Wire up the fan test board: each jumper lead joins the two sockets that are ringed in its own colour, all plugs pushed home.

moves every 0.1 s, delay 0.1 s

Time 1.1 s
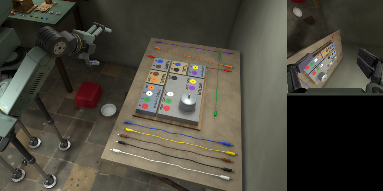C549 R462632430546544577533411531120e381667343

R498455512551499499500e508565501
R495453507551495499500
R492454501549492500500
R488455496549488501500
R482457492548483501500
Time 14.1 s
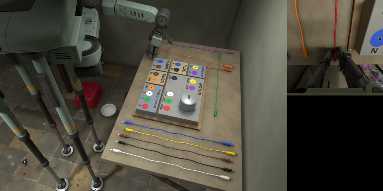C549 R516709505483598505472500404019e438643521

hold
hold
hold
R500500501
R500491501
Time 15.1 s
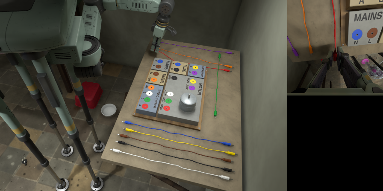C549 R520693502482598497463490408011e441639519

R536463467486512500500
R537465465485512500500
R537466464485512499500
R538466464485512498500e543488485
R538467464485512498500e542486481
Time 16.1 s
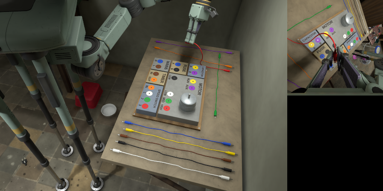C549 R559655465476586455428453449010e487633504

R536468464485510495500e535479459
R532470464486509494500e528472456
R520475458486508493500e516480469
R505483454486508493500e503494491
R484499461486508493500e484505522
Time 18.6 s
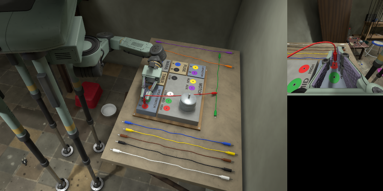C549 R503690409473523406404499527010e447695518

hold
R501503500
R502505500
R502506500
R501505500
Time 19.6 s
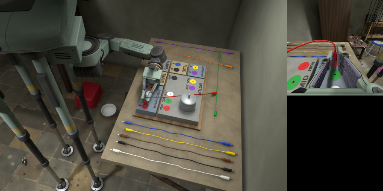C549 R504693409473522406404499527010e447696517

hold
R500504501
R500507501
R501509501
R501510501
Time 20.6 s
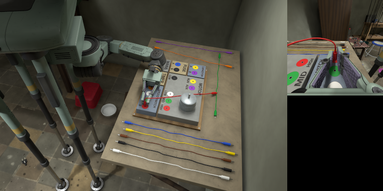C549 R504696410473520406404499527010e446699516

R500499499
hold
hold
R501499500
hold
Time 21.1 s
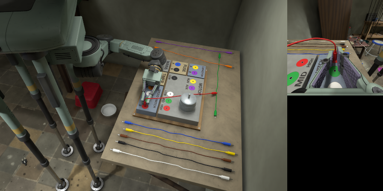C549 R504696409473523406404499527010e446698517

hold
R501500500499500500510
R501500500499500500509
R500500500
hold
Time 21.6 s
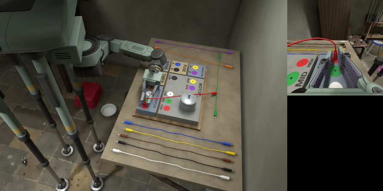C549 R504696409473522406404499528019e446698516

R500499501
R502493507
R505484513501500499500
R509470514504500495500e508475508
R513458512507501492500e518462511
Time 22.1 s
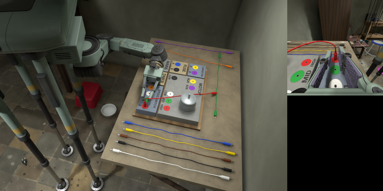C549 R505691413473524407404500527019e446696517

R522454510511503488500e533452509
R533456509514504486500e544445504
R543467508516505486500e547445498
R551478509517505486500e550450490
R555488510517506486500e548456484
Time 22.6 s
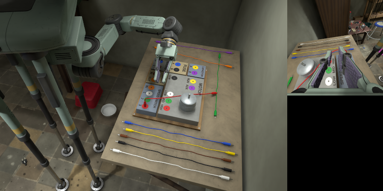C549 R522670419476552418408514536019e464670520

R556496511517506486500e544460480
R557498511517507487500e541465477
R557499511516508487500e540468473
R557500511517509487500
R558501512518509488500
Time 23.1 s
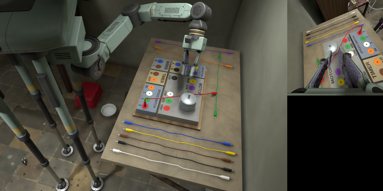C549 R553667425482579441419522554019e488649509

R555504511518510488500
R554509511519512488500
R548522509518513489500
R541535508518514489500
R527546505518514490500
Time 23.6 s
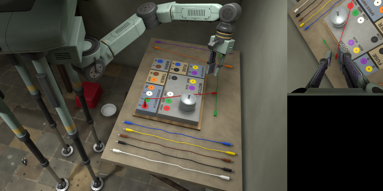C549 R580673430490596472438516577019e508639489

R515551502518514491500e510504490
R507551500516513493500
R502545500512510496500
R499534500506505498500
R499524500502502499500
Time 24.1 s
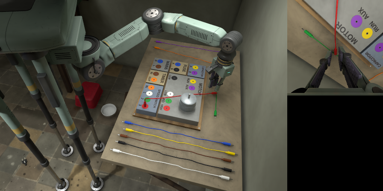C549 R586698430498600500458500591019e514643483

R500512501
hold
R500500500
hold
R500501500
R500505501499499500500
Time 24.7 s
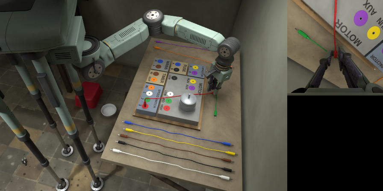C549 R586703430499600500458499591019e514645484

R501509502499499501500
R501511502
R500511500
R500508500
R500504500500500500480
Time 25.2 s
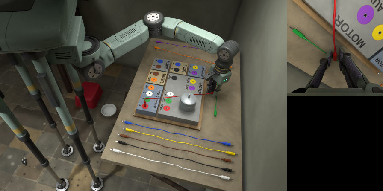C549 R586708431498600499458500591019e514648484

R500502500
hold
hold
hold
hold
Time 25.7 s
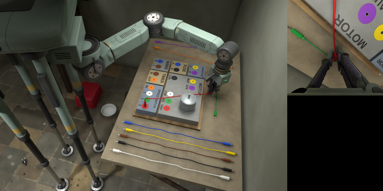C549 R586708431498600499458500591011e514648484

R500498500
R499489500499500500500
R498478500498498500500
R496465501492492501500
R493456502485486503500
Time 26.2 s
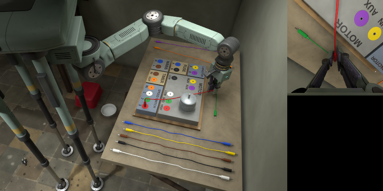C549 R586702431498600497455502589010e513646485

R489450503481483504500
R484449502480481506500
R474453501480481507500
R464462499479482509500
R455476496479483510500
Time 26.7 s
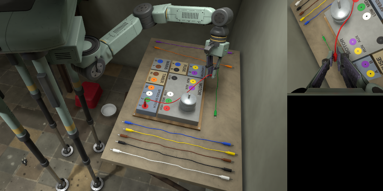C549 R576676432497592462428524565010e503643495

R449489492479483512500e459522536
R449498484479485513500e459527532
R449503477479485515500e461531527
R452506471479486516500e465535521
R455508467479488517500e469538517
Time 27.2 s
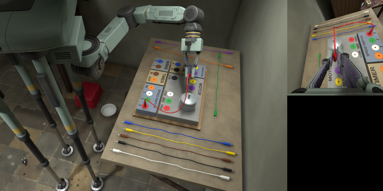C549 R549672424495570429407523529010e482654513

R458512465479489517500e472540511
R461516465480490517500
R468525471485493514500
R477532479490496509500
R485532486
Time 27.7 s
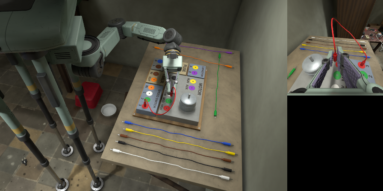C549 R530681407494542409400502508010e467675519

R492524493
R497513498
R499505499500500501500
R500500500
hold
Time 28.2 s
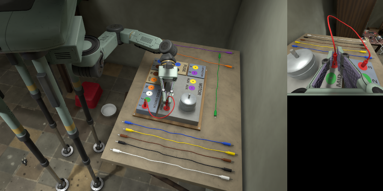C549 R526689404494539408400499507010e463683518

R501500500
R501503500501500500500
R502506500
R502506500501500501500
R501506500
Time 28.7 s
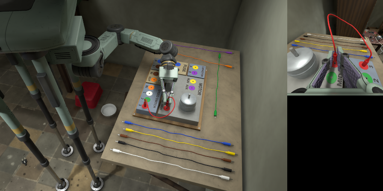C549 R527691404493540409400499507010e463683518

R500504500
R500503500
hold
hold
hold
R500502501
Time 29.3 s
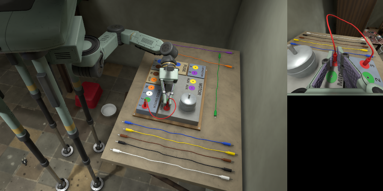C549 R527693404493540409400498507010e464684518

hold
R500502500
hold
hold
R500504501
R500506501
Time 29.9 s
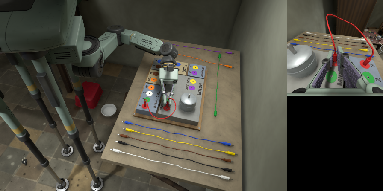C549 R527693404493540409400498507010e463684518

R500509500
R500509500
R500510500
R500512500
hold
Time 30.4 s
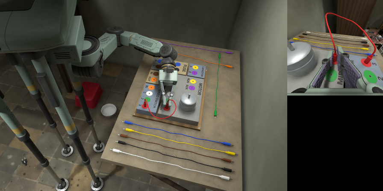C549 R527696404493539408400498506010e462687518

hold
R500504500
R500502500
R500501500
hold
hold
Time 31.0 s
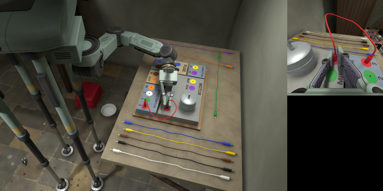C549 R527696404493539408400498507010e463686518

hold
R500501500501500499510
R500500500501500499509
hold
R500500500
R500499501e501494501
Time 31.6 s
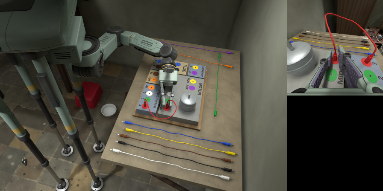C549 R527696404493540409400499507019e463686518

R501492507e497493503
R502483513500499502500
R503470513503495508500
R505460509507491515500
R508455504510487521500
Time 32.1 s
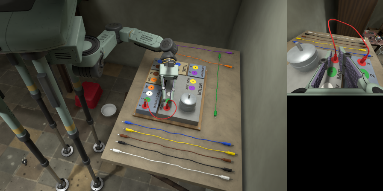C549 R528686409495543410400490501019e462673520

R511455500511483525500
R517457498512481528500e512421489
R524462497511480527500e515426481
R532470497511479526500e519436475
R538477497511479526500e529456473
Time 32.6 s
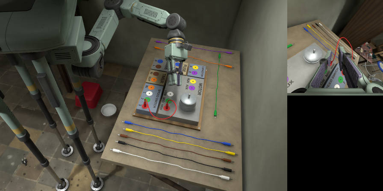C549 R536665409498559419418453468019e468640516

R542487497512478525500e536476474
R544494497512476524500e540487474
R545498497513474523500e540492472
R543501498513474521500e539496471
R544505498513472521500e540500469
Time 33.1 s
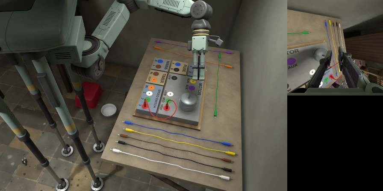C549 R561657407498576436473438427019e491625497

R544510497513471520500e539505468
R539520498513471518500e536511471
R534528498513471517500e532517474
R524536498513470515500e525518480
R517543498513469514500e518511483
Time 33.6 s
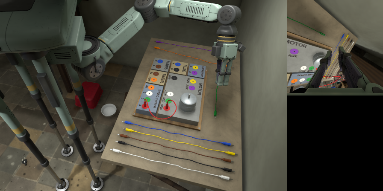C549 R580664406498588452530455416019e507629484

R509545499512468513500e510503488
R503544500512467512500e509507491
R500542499512467511500e509507490
R500539498512468511500
R500535498511473509500
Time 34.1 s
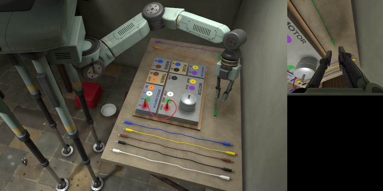C549 R585687405497596473582487445019e515634477

R500532499509479506500
R500526500504488503500
R499521500
R500513501
hold
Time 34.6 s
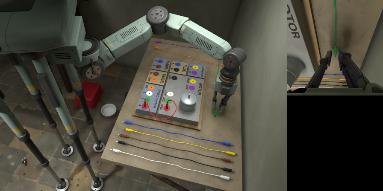C549 R584703405494598483596501473019e518636472

hold
hold
hold
R501504501
R502508502501500499500
R502511502
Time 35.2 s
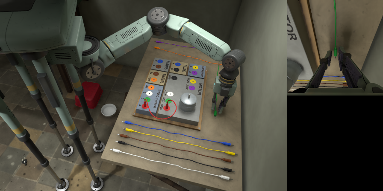C549 R585705405494598483596501472019e518637472

R500511500
R500508500
R500505500500500500480
hold
hold
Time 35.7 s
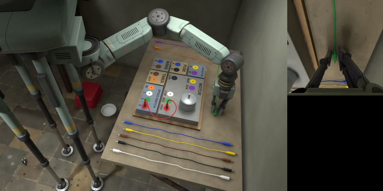C549 R585709405495599484596500472018e519638472

hold
hold
hold
R500499500
R500490500499501500500
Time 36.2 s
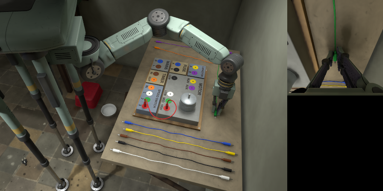C549 R585710405495599484596500472011e519638472

R500478499498503500500
R498465498496511499500
R497456496492519498500
R494451492489524497500
R491450488488526496500
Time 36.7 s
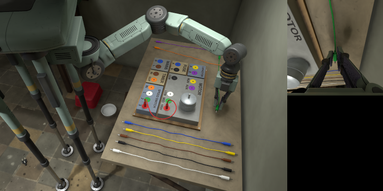C549 R584695404494597478590496457010e517635474

R490449485488527495500
R489449483487527494500
R488451483487526493500
R487451483486526492500
R487449482486526490500
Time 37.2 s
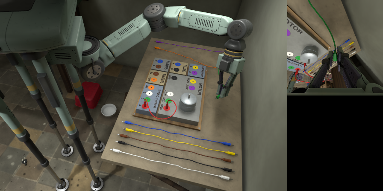C549 R579668397489591461558474423011e516633474

R488450482486525490500
R488451482486524489500
R487451482485523488500
R485452483485522487500
R483454485485522487500
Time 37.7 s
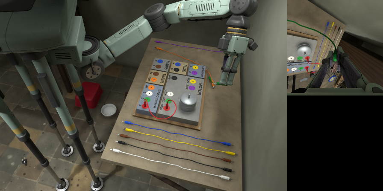C549 R572640387484581444511445417011e517631470

R476469493486519487500
R471483500487517488500
R474492505490513491500
R481497504493509494500
R490500502497504497500
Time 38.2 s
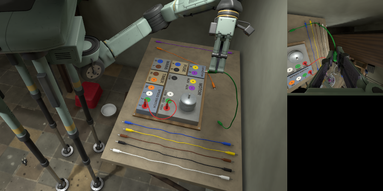C549 R559625384481570431470429436011e516634475

hold
R499500500500500500500
hold
hold
hold
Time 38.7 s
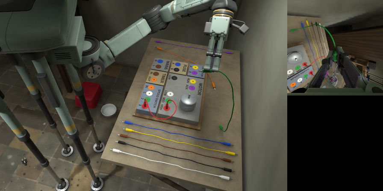C549 R556625385480568430466428440011e515636477

Re498495501
Re490483505
R500500500e483473507
Re480469506
Re480469503
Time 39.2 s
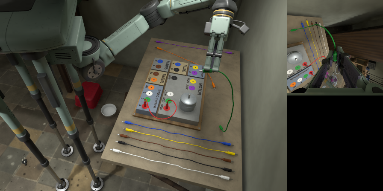C549 R556625385480569430466428440011e511630479

Re480469500
R500500500e481470497
Re484475496
hold
hold
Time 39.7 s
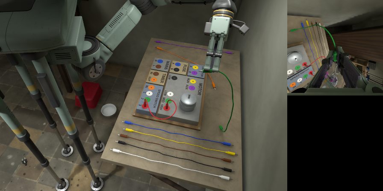C549 R556625385480568430466428440011e501614479

hold
hold
R494504504497503497500
R487510510494507493500e499524525
R479519516490511489500e500546539
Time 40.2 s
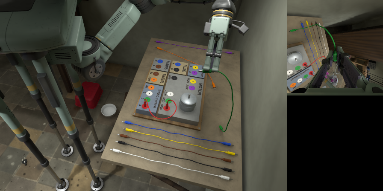C549 R555625385480568429463428441011e500614480

R472526520487514487500e495554543
R467532523485516484500e486559545
R465535524485517482500
R464537524484516480500
R464537524483515480500
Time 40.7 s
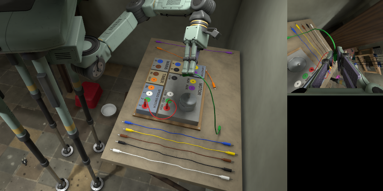C549 R540640396478556420433432471011e495642503

R465537525484515480500
R465537525484514479500
R465538524484513479500
R466539523483511478500
R469543521484510478500e456577489
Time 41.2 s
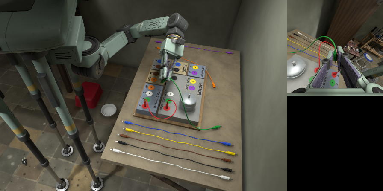C549 R521660409476538411408461509011e477683514

R473545518485509479500e457571479
R479545513489507483500e462560475
R484543509493505489500e466539480
R490535507497503495500e474521489
R494524505
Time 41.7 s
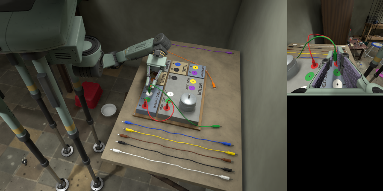C549 R508683417474522406403498526011e454719504

R497513502
hold
hold
hold
hold
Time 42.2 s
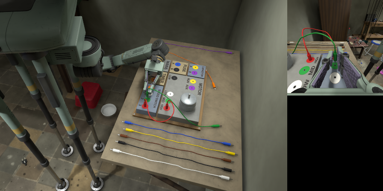C549 R506689419473522406404500527011e449722502

hold
hold
Re499496503
Re495483514
Re492470523
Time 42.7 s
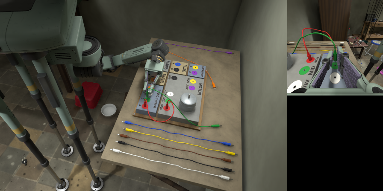C549 R506689419473522406404500527011e449722502

Re492464524
Re493462522
Re493461521
Re495460519
Re497459516
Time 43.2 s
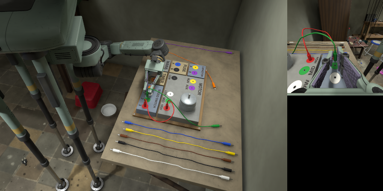C549 R506689419473522406404499527011e445703514

Re498458514
Re499458512
Re500456510
Re502457507
Re503457505
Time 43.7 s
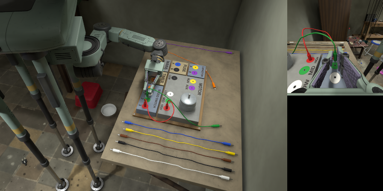C549 R506689419473522406404499527011e445680522

Re505461502
hold
Re505471499
hold
hold
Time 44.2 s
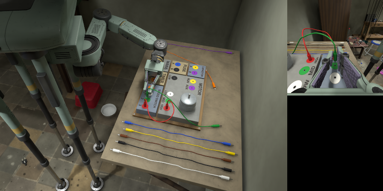C549 R506689419473522406404500527011e447661523

hold
hold
R500504501500500499500
R500507501
R500507500
